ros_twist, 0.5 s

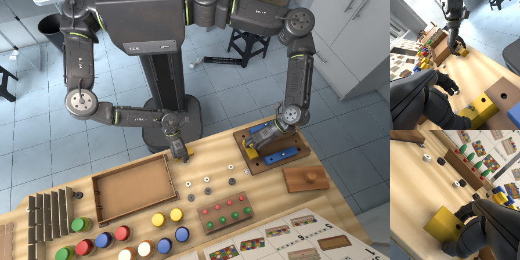R 449 85 -26, 0 0 -100, 94 33 0, 32, tips 13 17 104, 20 62 106, 6 62 105, -8 33 52, -17 33 47. L 459 381 75, 0 1 -100, -25 97 1, 50, tips 13 -8 105, 20 -71 105, 5 -70 106, -8 -34 55, -18 -33 50. Base. Camera 759 122 845, -44 3 -90, 8 100 -1

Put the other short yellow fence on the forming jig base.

right_twist: {linear: {x: 0.000, y: 0.000, z: 0.124}, angular: {x: 0.00, y: 0.00, z: 0.00}}
right_gripper: {position: 0.017}
right_thumb: {thumb_x: 0.000, thumb_y: 0.000, thumb_z: 0.000}
right_index: {index_x: 0.000, index_y: 0.000, index_z: 0.000}
right_middle: {middle_x: 0.000, middle_y: 0.000, middle_z: 0.000}
right_ring: {ring_x: 0.000, ring_y: 0.000, ring_z: -0.003}
right_little: {little_x: -0.001, little_y: 0.000, little_z: -0.004}
left_twist: {linear: {x: 0.000, y: 0.000, z: 0.000}, angular: {x: 0.00, y: 0.00, z: 0.00}}
left_gripper: {position: 0.051}
left_thumb: {thumb_x: 0.000, thumb_y: 0.000, thumb_z: 0.000}
left_index: {index_x: 0.000, index_y: 0.000, index_z: 0.000}
left_middle: {middle_x: 0.000, middle_y: 0.000, middle_z: 0.000}
left_ring: {ring_x: 0.000, ring_y: 0.000, ring_z: 0.000}
left_little: {little_x: 0.000, little_y: 0.000, little_z: 0.000}
cmd_vel: {linear: {x: 0.000, y: 0.000}, angular: {z: 0.000}}
